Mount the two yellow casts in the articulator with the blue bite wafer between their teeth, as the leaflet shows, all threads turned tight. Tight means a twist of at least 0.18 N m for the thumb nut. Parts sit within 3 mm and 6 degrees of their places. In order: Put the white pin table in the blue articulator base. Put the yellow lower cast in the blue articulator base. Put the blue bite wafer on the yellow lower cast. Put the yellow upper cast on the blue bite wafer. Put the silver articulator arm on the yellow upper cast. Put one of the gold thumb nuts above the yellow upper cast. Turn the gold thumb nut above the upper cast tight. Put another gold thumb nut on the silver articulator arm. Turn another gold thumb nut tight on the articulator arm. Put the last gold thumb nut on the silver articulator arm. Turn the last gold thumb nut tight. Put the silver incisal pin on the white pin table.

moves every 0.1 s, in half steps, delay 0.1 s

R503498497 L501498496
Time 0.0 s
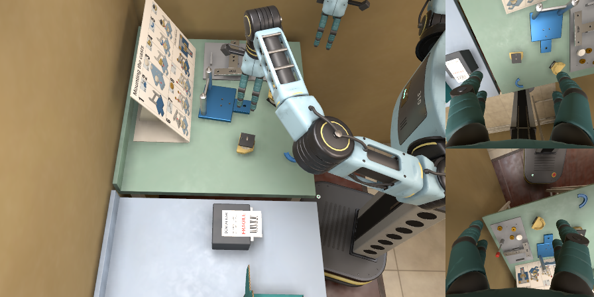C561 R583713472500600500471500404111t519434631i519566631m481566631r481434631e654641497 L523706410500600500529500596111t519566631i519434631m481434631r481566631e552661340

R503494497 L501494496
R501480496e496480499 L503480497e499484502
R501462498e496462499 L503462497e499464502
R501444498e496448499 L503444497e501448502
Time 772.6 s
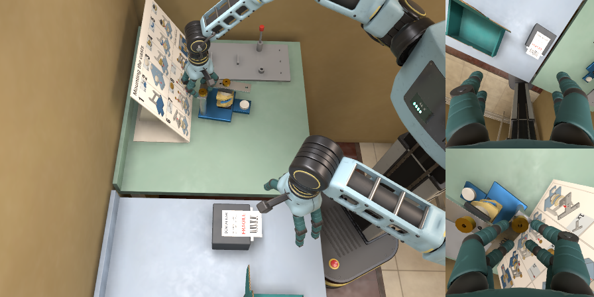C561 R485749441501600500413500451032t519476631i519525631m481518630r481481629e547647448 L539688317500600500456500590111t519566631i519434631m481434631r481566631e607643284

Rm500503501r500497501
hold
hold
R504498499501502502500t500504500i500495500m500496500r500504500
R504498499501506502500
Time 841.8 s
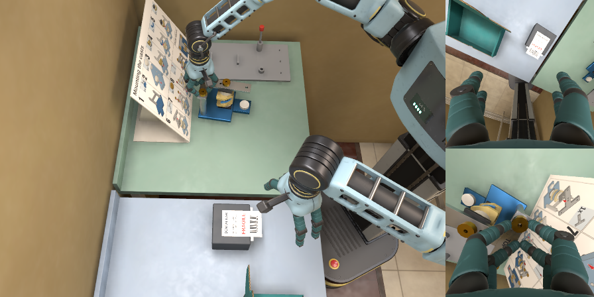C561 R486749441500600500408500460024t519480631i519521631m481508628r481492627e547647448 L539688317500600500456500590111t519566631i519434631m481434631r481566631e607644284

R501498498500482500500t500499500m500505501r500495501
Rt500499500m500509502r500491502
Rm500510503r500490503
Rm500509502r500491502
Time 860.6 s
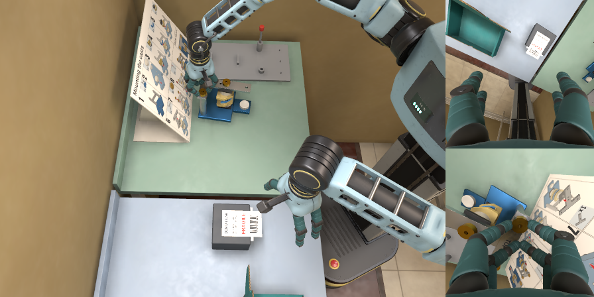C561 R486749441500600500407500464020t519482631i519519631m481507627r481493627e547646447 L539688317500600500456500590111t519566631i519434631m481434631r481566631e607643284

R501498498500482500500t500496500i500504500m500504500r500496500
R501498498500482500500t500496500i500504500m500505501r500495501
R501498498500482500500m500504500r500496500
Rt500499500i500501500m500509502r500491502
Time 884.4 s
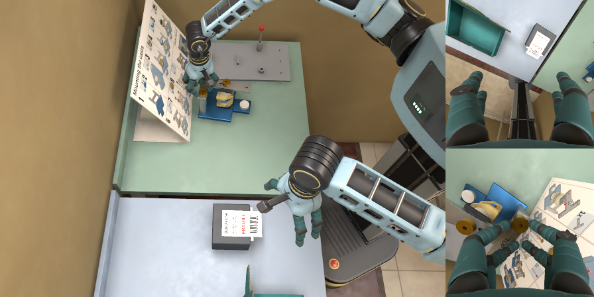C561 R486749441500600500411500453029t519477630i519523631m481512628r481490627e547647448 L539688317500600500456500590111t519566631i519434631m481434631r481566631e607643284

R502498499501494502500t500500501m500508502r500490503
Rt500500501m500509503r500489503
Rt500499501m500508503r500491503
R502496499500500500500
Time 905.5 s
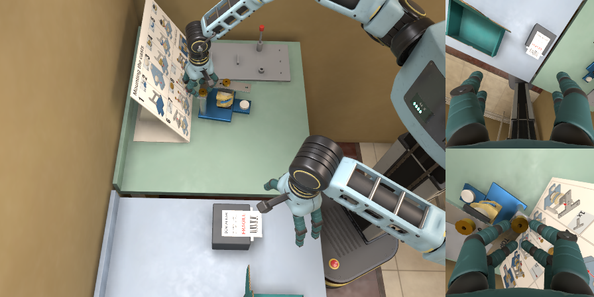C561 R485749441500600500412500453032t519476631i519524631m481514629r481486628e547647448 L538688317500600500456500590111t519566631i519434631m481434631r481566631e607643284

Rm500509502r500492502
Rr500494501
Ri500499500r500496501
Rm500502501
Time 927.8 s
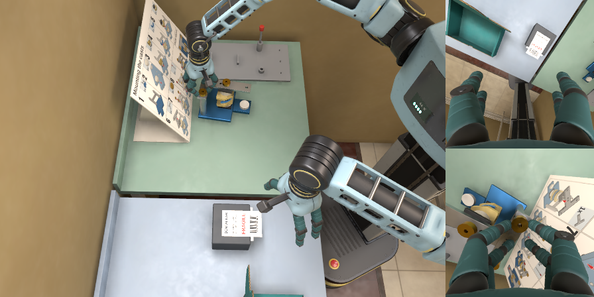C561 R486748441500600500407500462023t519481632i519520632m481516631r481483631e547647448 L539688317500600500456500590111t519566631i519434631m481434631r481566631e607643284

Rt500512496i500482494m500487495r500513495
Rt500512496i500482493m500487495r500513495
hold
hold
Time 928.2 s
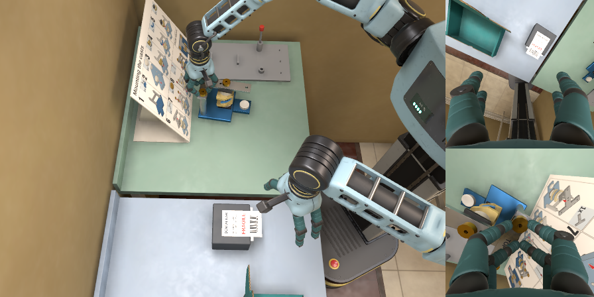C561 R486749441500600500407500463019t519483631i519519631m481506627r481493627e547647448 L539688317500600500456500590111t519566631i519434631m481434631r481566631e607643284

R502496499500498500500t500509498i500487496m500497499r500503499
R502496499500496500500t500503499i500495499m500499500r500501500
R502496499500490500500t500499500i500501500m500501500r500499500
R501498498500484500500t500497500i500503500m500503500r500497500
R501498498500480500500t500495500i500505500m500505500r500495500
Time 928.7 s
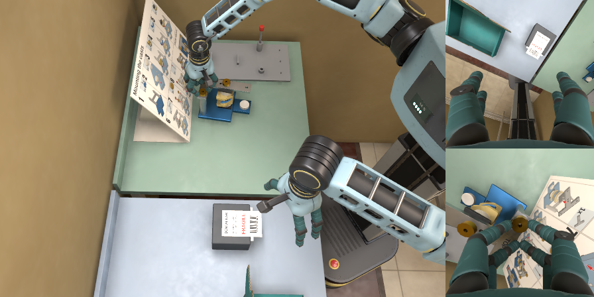C561 R486749441500600500409500458023t519481631i519521631m481507628r481492627e547647448 L539688317500600500456500590111t519566631i519434631m481434631r481566631e607643284

R501498496500480500500t500494500i500506500m500512502r500489502
Rt500496500i500503500m500513503r500488503
Rt500499500i500501500m500511503r500489503
Rm500507502
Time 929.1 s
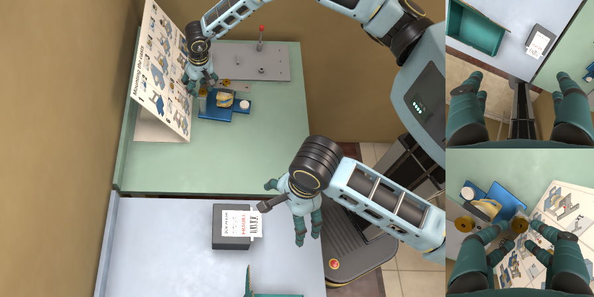C561 R485749441500600500413500450033t519475631i519525631m481519630r481481630e547648448 L538688317500600500456500590111t519566631i519434631m481434631r481566631e607643284

Ri500499500m500504501r500496501
Rm500503501
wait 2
R504498501500502500500t500505500i500494500m500495500r500504501
R504498501500506500500
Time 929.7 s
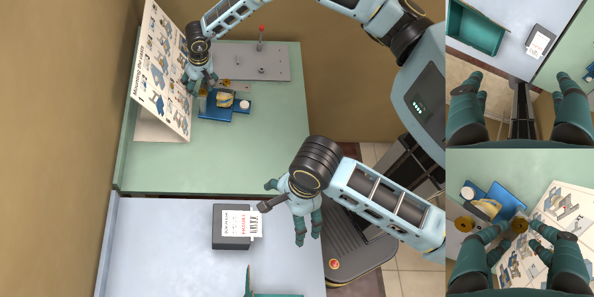C561 R485749441500600500413500450031t519476631i519524631m481523631r481477631e547648448 L539688317500600500456500590111t519566631i519434631m481434631r481566631e607643284

R506498502502516501500t500505500i500494500m500494500r500505500
R506498500502524501500t500505500i500499500m500495500r500506500
R506496500500522500500t500503499i500495498m500496499r500504498
R506496500500514500500t500507498i500488496m500491497r500509497
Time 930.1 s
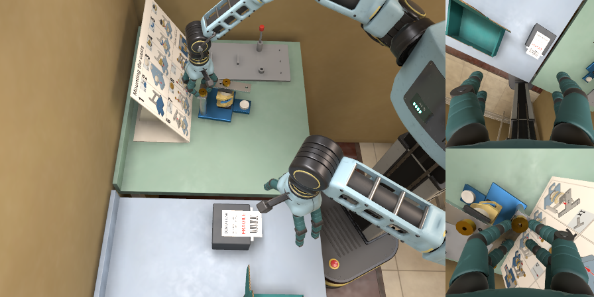C561 R486749441500600500408500460022t519481632i519520632m481516631r481484631e547647448 L539688317500600500456500590111t519566631i519434631m481434631r481566631e607643284

Rt500510496i500482493m500487494r500514494
R504498499t500510496m500487495
Rt500512496i500481493m500490496r500510496
hold
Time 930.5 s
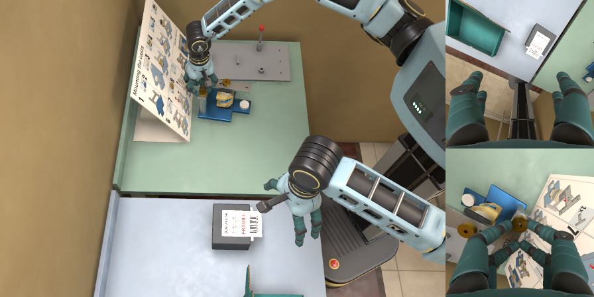C561 R486749441500600500407500463019t519482631i519518631m481506627r481494627e547647448 L538688317500600500456500590111t519566631i519434631m481434631r481566631e607643284

hold
Rt500506498i500491497m500498499r500503499
R502496499500496500500t500499500i500499500m500500499r500499500
R502496499500490500500t500497500i500502500m500502500r500498500
R501498498500482500500t500496500i500504500m500504500r500496500
R501498498499480502500t500494500i500506500m500510502r500490502
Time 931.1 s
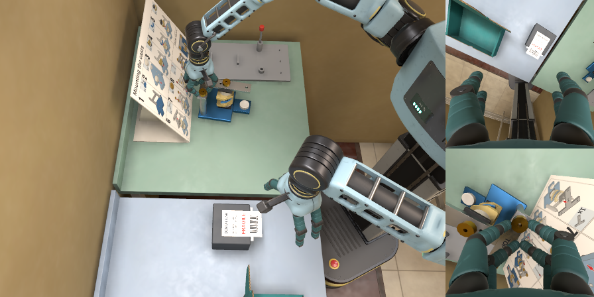C561 R486749441500600500408500460024t519480631i519520631m481508627r481492627e547647448 L539688317500600500456500590111t519566631i519434631m481434631r481566631e608643284

R501498496499480502500t500496500m500512503r500488503
Rt500498500i500502500m500512503r500488503
R502496499500494500500m500509502
Rr500495501
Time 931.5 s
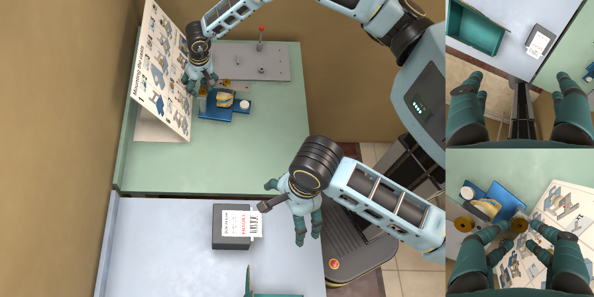C561 R485749441499600500413500451033t519476631i519525631m481519630r481481630e547647448 L539688317500600500456500590111t519566631i519434631m481434631r481566631e607643284

Rr500497501
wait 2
R504498499500502500500t500505500i500494500m500496501r500505500
R504498499500506500500
R506498500500516500500t500505500i500494500r500505500
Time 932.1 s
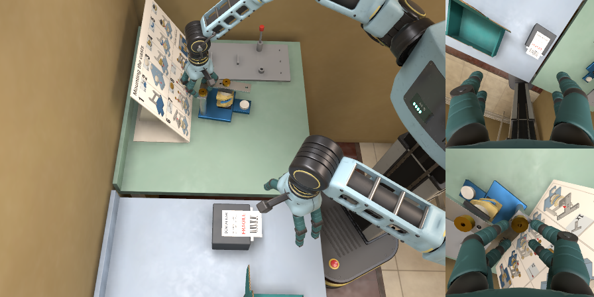C561 R485749441500600500413500451028t519478631i519522631m481522631r481479631e547647448 L539688317500600500456500590111t519566631i519434631m481434631r481566631e607643284

R508498500500524500500t500505500i500494500m500495500r500505500
R508498500500522500500t500502500i500496499m500497499r500502500
R506498500500516500500t500505498i500490496m500491497r500507497
Rt500509497i500484494m500487495r500512495
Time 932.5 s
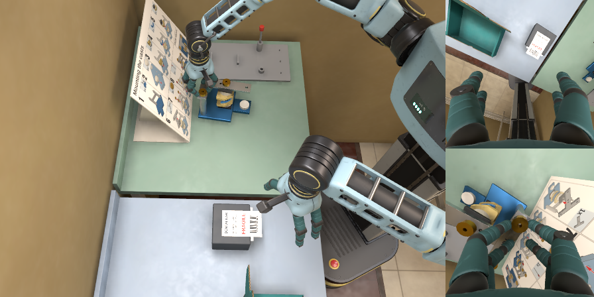C561 R486749441500600500408500461022t519481631i519520632m481517631r481484631e547647448 L539688317500600500456500590111t519566631i519434631m481434631r481566631e607643284

Rt500510496i500482493m500486494r500514494
Rt500511496i500482493m500489495r500512495
Rt500512496m500493497r500507497
Rt500511496m500495498r500505498
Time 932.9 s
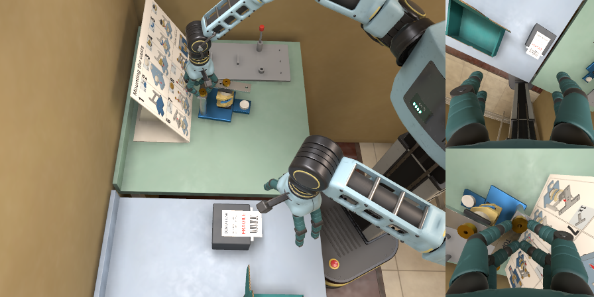C561 R486749441500600500407500464019t519482631i519518631m481506627r481494627e547647448 L538688317500600500456500590111t519566631i519434631m481434631r481566631e607643284

Ri500482493
hold
Rt500508497i500486495m500496498r500504498
R504496499500498500500t500503500i500495499m500499500r500501500
R502496499500494500500t500499500i500501500m500501500r500499500
R502498499500488500500t500497500i500503500m500503500r500497500
R501498498500484500500t500495499i500505499m500505500r500495500
R501498498500482500500t500494500i500505499m500511502r500489502e501510504
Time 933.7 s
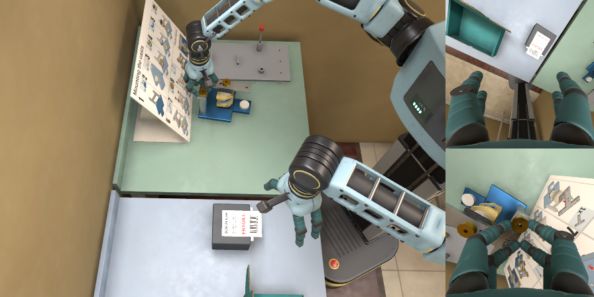C561 R486749441500600500408500461023t519480631i519520632m481508627r481492627e547647448 L539688317500600500456500590111t519566631i519434631m481434631r481566631e607643284

R501498498500482500500t500497500m500512503r500488503
Ri500501500m500511503r500489503
Rm500508502r500492502
R502496499501498502500
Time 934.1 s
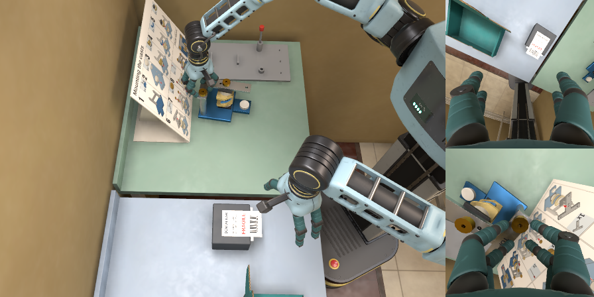C561 R485749441500600500413500451032t519476631i519524631m481520630r481480630e547648449 L538688317500600500456500590111t519566631i519434631m481434631r481566631e607643284

Rr500497501
hold
R504498499500500500500
hold
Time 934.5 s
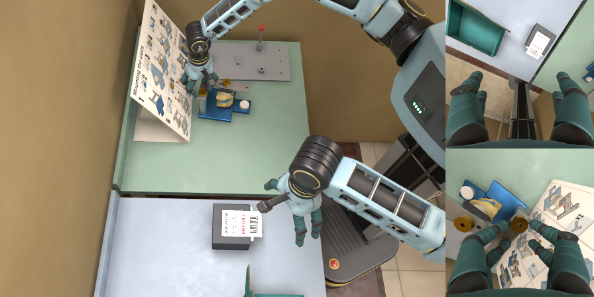C561 R485749441500600500413500451032t519476631i519524631m481523631r481476631e547648449 L539688317500600500456500590111t519566631i519434631m481434631r481566631e607643284

R504498499t500505500i500495500m500496500r500505500
R504498499500502500500t500510500
R504496499500508500500t500504500r500505500
R506496500500516500500t500502500i500495500m500496500r500505500
R506498500500524500500t500498500i500501500m500496501r500505500
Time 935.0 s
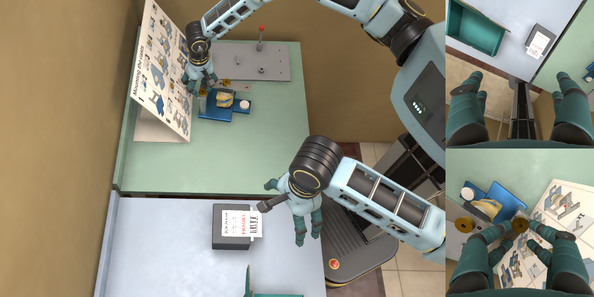C561 R486749441500600500411500454024t519481631i519521631m481519631r481482631e547647448 L539688317500600500456500590111t519566631i519434631m481434631r481566631e607643284

R506498500500520500500i500501500
R506498500500512500500t500502499i500497499m500499500r500502499
Rt500507498i500489497m500494497r500507497
Rt500511497i500483495m500488495r500513495
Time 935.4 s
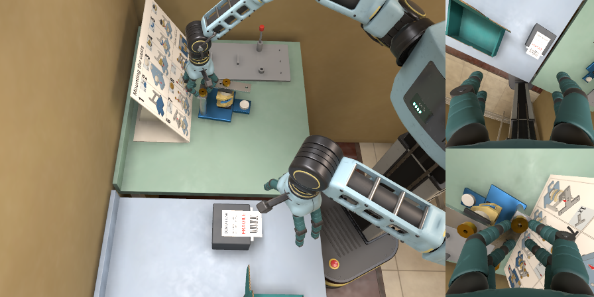C561 R486749441500600500407500463023t519480631i519520631m481516631r481485631e547647448 L538688317500600500456500590111t519566631i519434631m481434631r481566631e607643284

Rt500511496i500482494m500486494r500514494
Rt500511497
Rt500511496
Rm500495498r500505498
hold
Rt500508497i500487495m500496498r500504498
R502498499500498500500t500503499i500495498m500499499r500501499
R502498499500496500500t500499500i500501500m500501500r500499500
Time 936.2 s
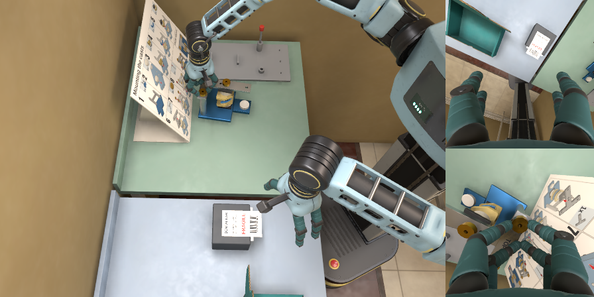C561 R486749441500600500407500463020t519482630i519519631m481507627r481495627e547647448 L539688317500600500456500590111t519566631i519434631m481434631r481566631e607643284

R502498499500488500500t500497500i500503500m500503500r500497500
R501498498500482500500t500495500i500505500m500505500r500495500
R501498498500480500500t500494500i500506500m500511502r500488502
R501496496500482500500t500497500i500504500m500511503r500487503
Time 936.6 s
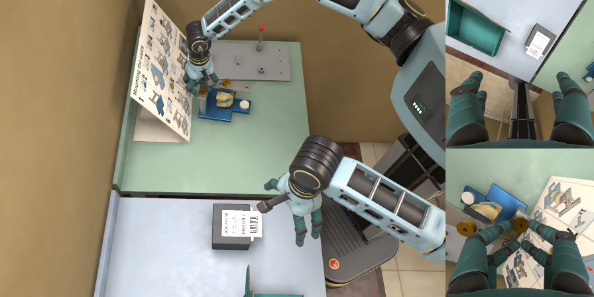C561 R486749441500600500410500456027t519478631i519522631m481511628r481491627e547648448 L539688317500600500456500590111t519566631i519434631m481434631r481566631e607643284

Ri500501500m500510503r500488503
R502496499499494502500i500499500m500507502r500492502
hold
Rr500497501
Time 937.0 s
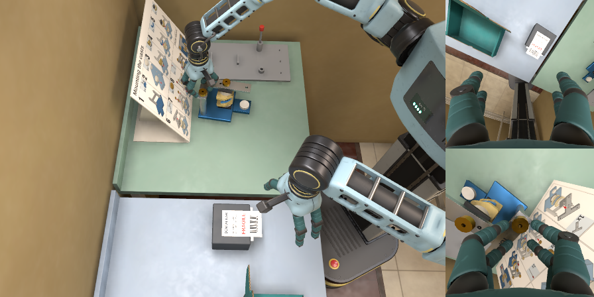C561 R485749441500600500413500450032t519476631i519525631m481522631r481479630e547648449 L539688317500600500456500590111t519566631i519434631m481434631r481566631e607643284

hold
hold
R504498499500504500500t500509500i500495500m500496500r500504500
R504498499500508500500
R506498500500516500500t500504500i500495500m500496500r500505500
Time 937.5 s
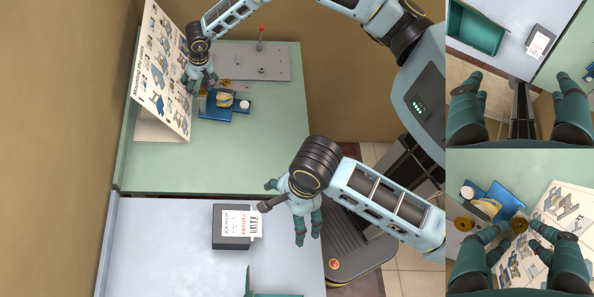C561 R485749441500600500413500451026t519480631i519522631m481522631r481478631e547648449 L538688317500600500456500590111t519566631i519434631m481434631r481566631e607643284

R506496500500524500500t500498500i500498500m500496500r500504500
R506498500502522501500i500500499m500496500r500504500
R504498499502514501500m500496500r500504500
Rt500505499i500493498m500496499r500505499
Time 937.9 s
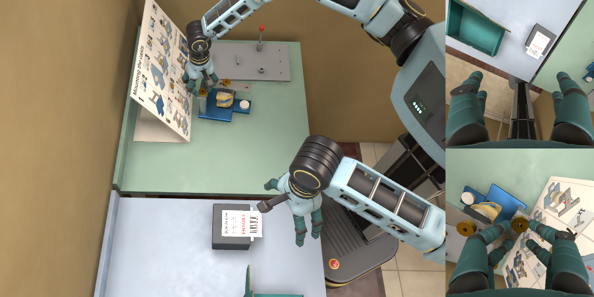C561 R486749441500600500408500462025t519480631i519521631m481517631r481483631e547647448 L538688317500600500456500590111t519566631i519434631m481434631r481566631e607643284

R504498499500502500500t500510497i500487496m500491496r500510496
Rt500512496i500483494m500487494r500513494
hold
Rt500511496i500483494r500507497
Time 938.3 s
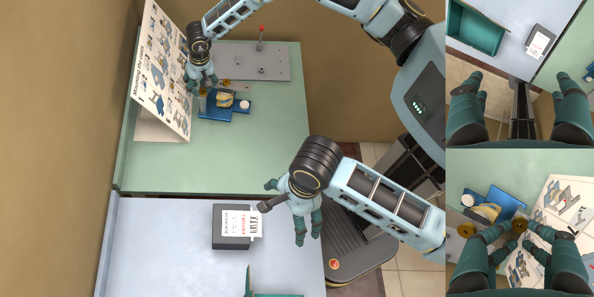C561 R486749441500600500407500463020t519482630i519518630m481510628r481491628e547647448 L539688317500600500456500590111t519566631i519434631m481434631r481566631e607643284

Rt500511497m500496499
hold
Rt500508498i500488496m500497499r500503499
R504496499500498500500t500503499i500496499m500499499r500501499
R502496499500494500500t500499500i500501500m500501500r500499500
R502498499500488500500t500497500i500503500m500503500r500497500
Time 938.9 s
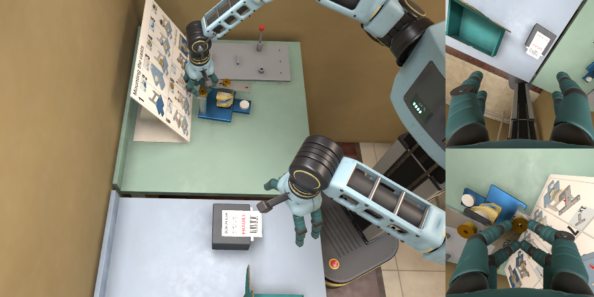C561 R486749441500600500407500462021t519481631i519519631m481507627r481493627e547647448 L539688317500600500456500590111t519566631i519434631m481434631r481566631e607643284

R501498498500484500500t500495499i500504499m500505500r500495500
R501498498500482500500i500503500m500504500r500496500
R501498496500482500500t500499500m500505501r500496501
Rt500500501m500508502r500491502
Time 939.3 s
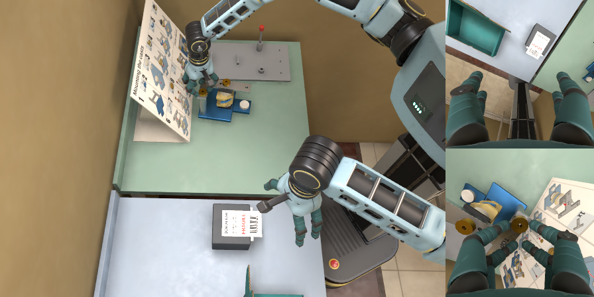C561 R485749441500600500412500453029t519477630i519523630m481512627r481489627e547648448 L539688317500600500456500590111t519566631i519434631m481434631r481566631e607643284

R502496499t500500501m500509503r500490503
Rm500509503r500490503
Rt500499500r500493502
Rm500504501
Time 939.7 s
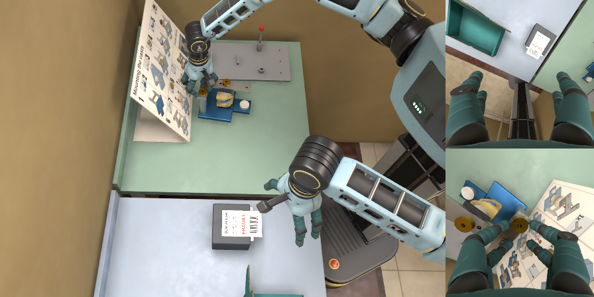C561 R485749441500600500413500451030t519477631i519523631m481521630r481479630e547648448 L539688317500600500456500590111t519566631i519434631m481434631r481566631e607643284

Rm500503501
Ri500501500
Rt500505500i500496500m500496500r500504500
R504498499500502500500m500495500
R504498499500506500500t500505500m500495500
R506498500500516500500i500496500m500495500r500504500
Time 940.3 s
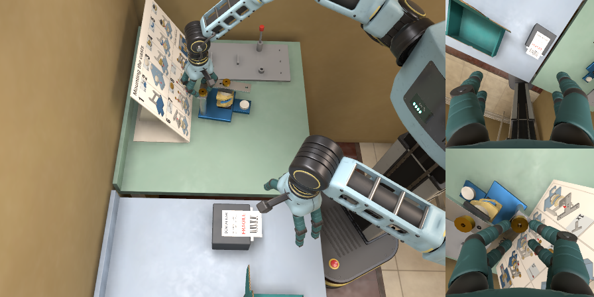C561 R485749441500600500413500451024t519480631i519521631m481520631r481480631e547648448 L539688317500600500456500590111t519566631i519434631m481434631r481566631e607643284

R508498500499524502500t500499500i500501500m500495500
R508498500499522502500t500499500r500504501
R506498500t500503499i500497499m500497499r500502500
Rt500508498i500490497m500492497r500507497
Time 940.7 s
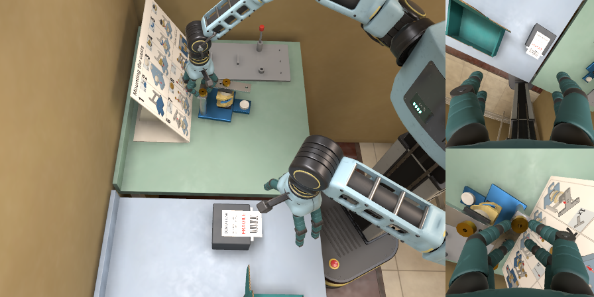C561 R486749441500600500408500461025t519480631i519521631m481515631r481483631e547647448 L539688317500600500456500590111t519566631i519434631m481434631r481566631e607643284

Rt500512496i500483494m500487494r500513494
Rt500511496i500483494m500487494r500513494
Rt500511496i500483494
Rr500505498
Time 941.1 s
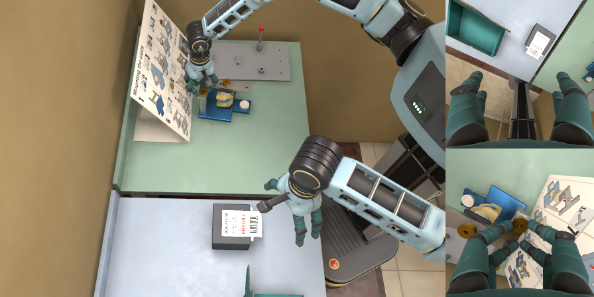C561 R486749441500600500407500463020t519483631i519519630m481505627r481493627e547647448 L539688317500600500456500590111t519566631i519434631m481434631r481566631e607643284

Rm500495498
hold
Rt500508498i500487496m500496499r500504499
Rt500503499i500496499m500499499r500501499
R502496499500496500500t500499500i500501500m500501500r500499500
R502498499500490500500t500497500i500503500m500503500r500497500
R501498498500482500500t500495500i500505500m500505500r500495500
R501498498500480500500t500494500i500506500m500512502r500490502
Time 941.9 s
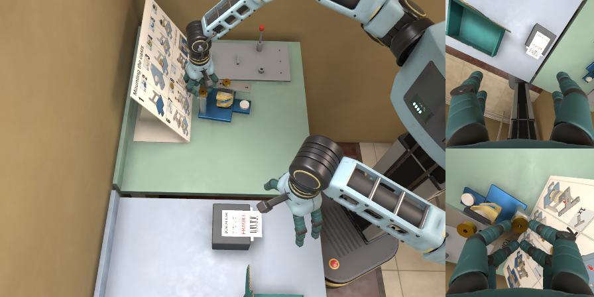C561 R486749441500600500409500458026t519479631i519522631m481508627r481490627e547647448 L539688317500600500456500590111t519566631i519434631m481434631r481566631e607643284

R501498498500480500500t500497500i500504500m500513503r500489503
Ri500500501m500512503r500490503
Ri500499500m500508502r500493502
R502496499502498501500r500495501
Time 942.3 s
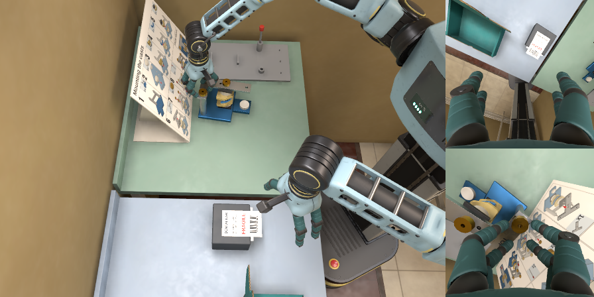C561 R485749441500600500413500451032t519476631i519525631m481520630r481480630e547648448 L539688317500600500456500590111t519566631i519434631m481434631r481566631e607643284

Rr500497501
hold
hold
R504498499500504500500t500505500i500495500m500496500r500505500
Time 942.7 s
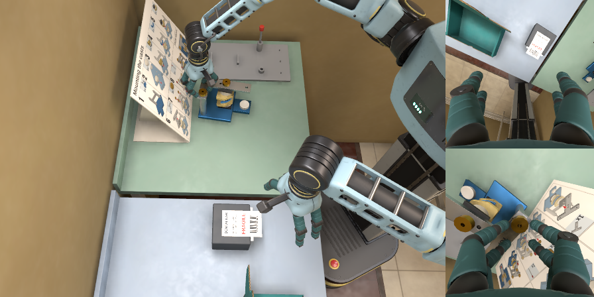C561 R485749441500600500413500450031t519476631i519524631m481523631r481477631e547648448 L539688317500600500456500590111t519566631i519434631m481434631r481566631e607643284

R506498500500508500500r500505500
R506498500500516500500r500505500
R508496500500524500500t500504500i500495500m500496500r500505500
R506496500500522500500t500499500i500501500r500505500e500502500
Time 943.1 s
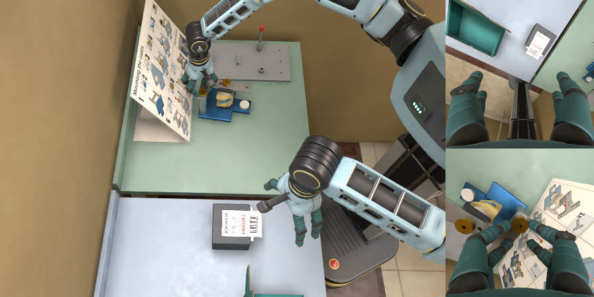C561 R486749441500600500410500457023t519481631i519520631m481519631r481482631e547647448 L539688317500600500456500590111t519566631i519434631m481434631r481566631e607643284

R506498500500514500500t500499500i500501500m500496501
Rt500502499i500496499m500499500r500502499
R504498499500502500500t500508498i500489497m500493498r500507497
Rt500511496i500483494m500488494r500513494
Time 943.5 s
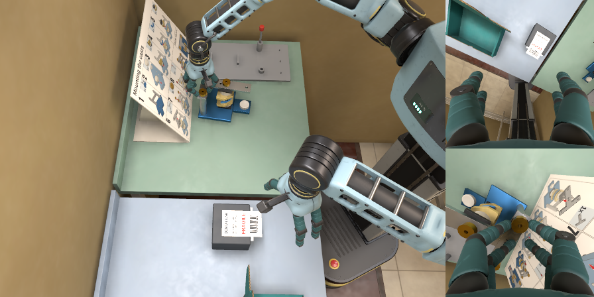C561 R486749441500600500407500463022t519481631i519520631m481515631r481486630e547647448 L539688317500600500456500590111t519566631i519434631m481434631r481566631e607643284

Rt500511496i500483493m500487494r500513494
Ri500482494m500490496r500510496
Rt500511497i500483494m500495498r500505498
hold
Rt500508498i500487496m500496499r500504499
R504496499499498502500t500503499i500496499m500499500r500501500
R502498499499496502500t500499500i500501500m500501500r500499500
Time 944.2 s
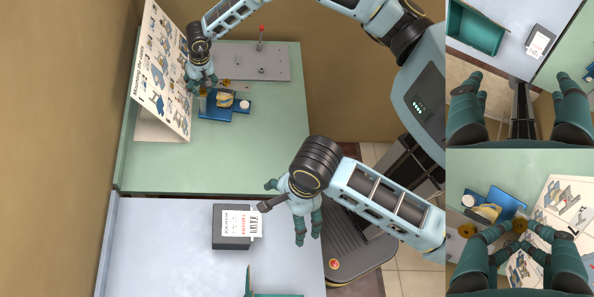C561 R486749441500600500407500463020t519482631i519519631m481507627r481495627e547647448 L539688317500600500456500590111t519566631i519434631m481434631r481566631e608643284

R502498499500490500500t500497500i500503500m500503500r500497500
R501498498500484500500t500495500i500505500m500505500r500495500
R501498498500480500500
R501498498500480500500t500498500i500502500m500507501r500492501
